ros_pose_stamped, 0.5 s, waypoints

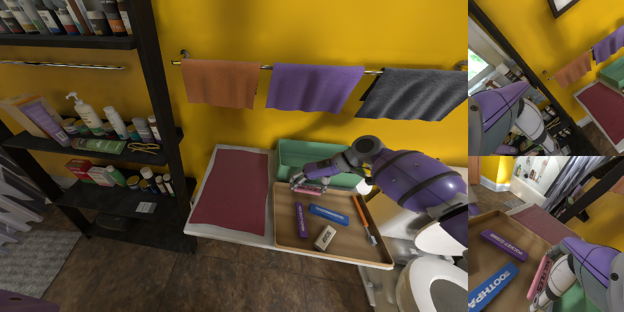R 540 -203 45, 0 0 -100, 4 100 0, 92, tips 15 -6 125, 23 103 125, 6 100 126, -10 42 56. L 390 321 538, 0 0 -100, -100 0 0, 96, tips 15 12 123, 21 -106 124, 4 -106 125, -13 -107 122. Base. Head 9 45. Camera 174 13 534, 70 11 -70, 16 -99 0
right_pose: {position: {x: 0.5404, y: -0.2029, z: 0.0452}, orientation: {x: 0.019, y: 1.000, z: 0.001, w: 0.001}}
right_gripper: {position: 0.0924}
right_thumb: {thumb_x: 0.0150, thumb_y: -0.0059, thumb_z: 0.1246}
right_index: {index_x: 0.0234, index_y: 0.1026, index_z: 0.1254}
right_middle: {middle_x: 0.0063, middle_y: 0.1003, middle_z: 0.1257}
right_ring: {ring_x: -0.0099, ring_y: 0.0420, ring_z: 0.0560}
left_pose: {position: {x: 0.3901, y: 0.3214, z: 0.5384}, orientation: {x: 0.707, y: -0.707, z: 0.000, w: 0.000}}
left_gripper: {position: 0.0960}
left_thumb: {thumb_x: 0.0150, thumb_y: 0.0120, thumb_z: 0.1231}
left_index: {index_x: 0.0211, index_y: -0.1056, index_z: 0.1242}
left_middle: {middle_x: 0.0040, middle_y: -0.1062, middle_z: 0.1253}
left_ring: {ring_x: -0.0126, ring_y: -0.1069, ring_z: 0.1215}
base: {forward: 0.0000, left: 0.0000, turn_left: 0.000}
head: {pan: 0.161, tilt: 0.779}

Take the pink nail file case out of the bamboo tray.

right_pose: {position: {x: 0.5227, y: -0.1337, z: 0.0700}, orientation: {x: 0.015, y: 1.000, z: 0.000, w: 0.002}}
right_gripper: {position: 0.0774}
right_thumb: {thumb_x: 0.0150, thumb_y: 0.0091, thumb_z: 0.1266}
right_index: {index_x: 0.0228, index_y: 0.0956, index_z: 0.1274}
right_middle: {middle_x: 0.0063, middle_y: 0.0937, middle_z: 0.1262}
right_ring: {ring_x: -0.0099, ring_y: 0.0430, ring_z: 0.0560}
left_pose: {position: {x: 0.3901, y: 0.3215, z: 0.5384}, orientation: {x: 0.707, y: -0.707, z: 0.000, w: 0.000}}
base: {forward: 0.0000, left: -0.0001, turn_left: 0.000}
head: {pan: 0.163, tilt: 0.779}
